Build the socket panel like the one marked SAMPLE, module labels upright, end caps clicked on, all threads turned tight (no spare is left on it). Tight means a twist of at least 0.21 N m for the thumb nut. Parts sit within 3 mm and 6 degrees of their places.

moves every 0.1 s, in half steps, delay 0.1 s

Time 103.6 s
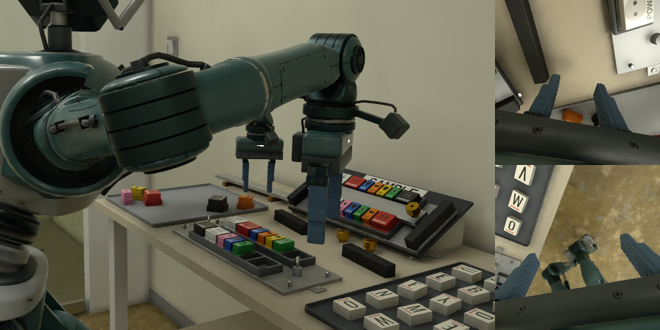C511 R527561442500600500471500404110e481518384 L507589618501600500400501496050e434540635

L474504616501528502500
L477512605501526502500
L484524581500520500500
L489536545500512500500
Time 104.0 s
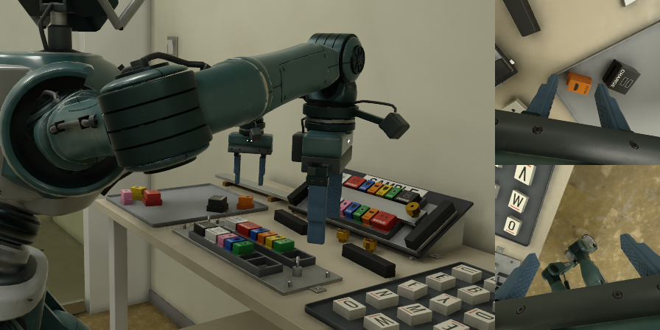C511 R527561442500600500471500404110e481518384 L502591640500600499401500514050e427540637

L495534519
L500520504
hold
hold
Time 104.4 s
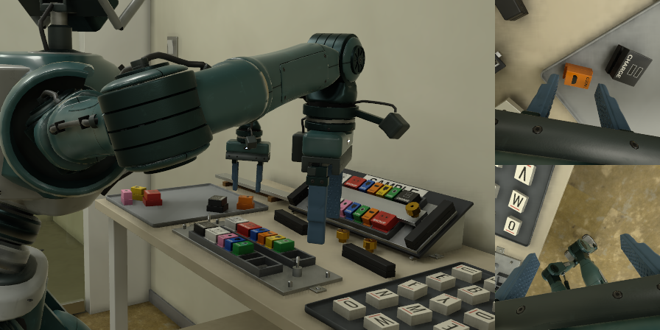C511 R527561442500600500471500404110e481518384 L502596642500600500401500516050e427541637

L499498498
L498508501
L498524504
L498538504
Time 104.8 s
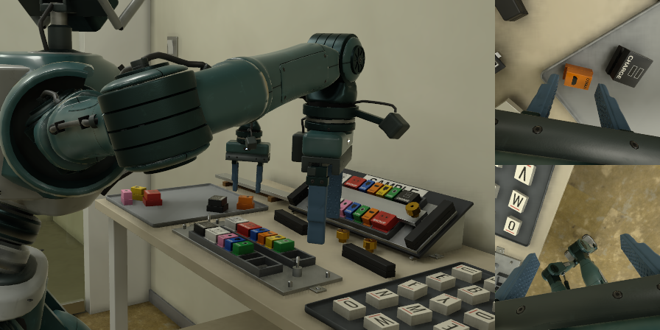C511 R527561442500600500471500404110e481518384 L501598642500600500401500516050e427541637

L501540502
L500530500
hold
hold
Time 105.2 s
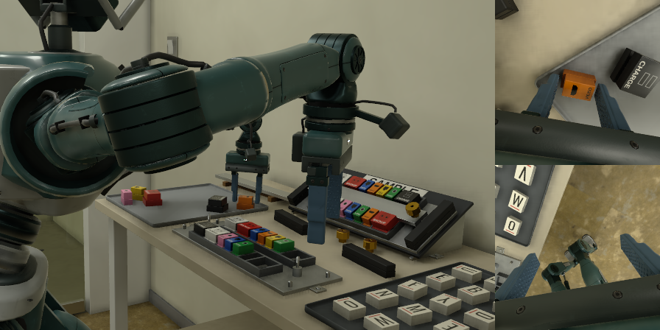C511 R527561442500600500471500404110e481518384 L501604643500600500401500516050e427543636

hold
L500500500500502500476
hold
L500500500500500500500
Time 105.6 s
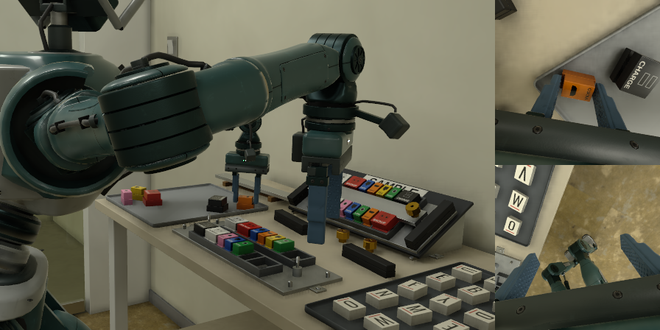C511 R527561442500600500471500404110e481518384 L501604643500600500401500516037e427543636

hold
hold
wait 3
L500474500
L502446499
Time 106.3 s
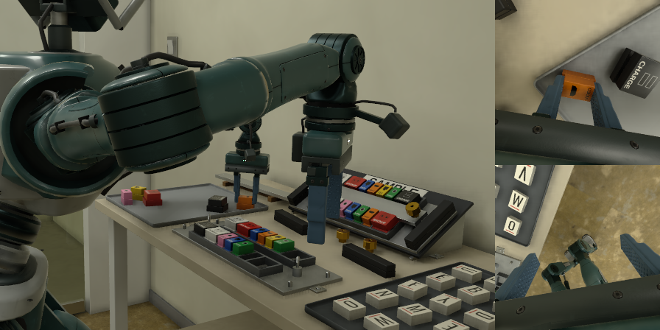C511 R527561442500600500471500404110e481518384 L501604643500600500401500516036e427542637

L501420490500498500500
L502414471500494500500
L503436434500486500500
L504470399500480500500e509488500
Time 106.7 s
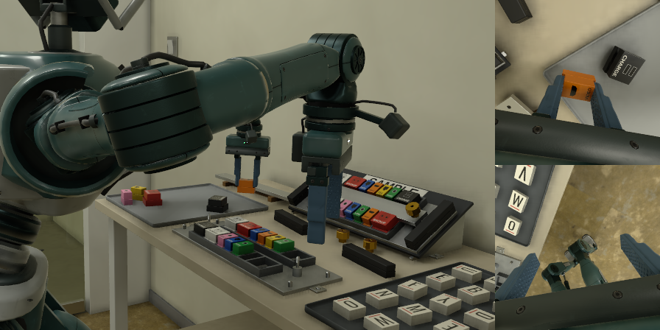C511 R527561442500600500471500404110e481518384 L502588639501600500401500513036e427539637

L504492378501476502500e517496497
L505498375500474500500
L504500373500474500500
L505500375500474500500
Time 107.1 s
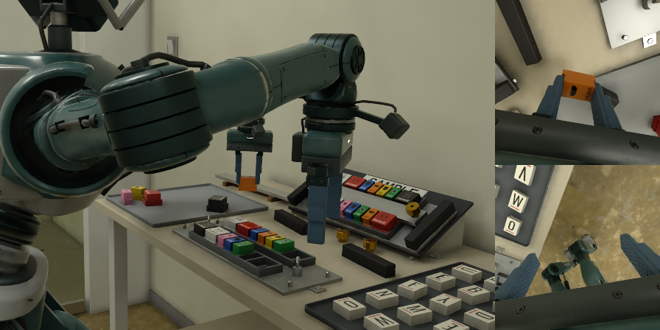C511 R527561442500600500471500404110e481518384 L502586614500600501400500496036e432539636

L504500373500472500500
L504500373499472498500
L502500374499474498500
L503500376498474501500
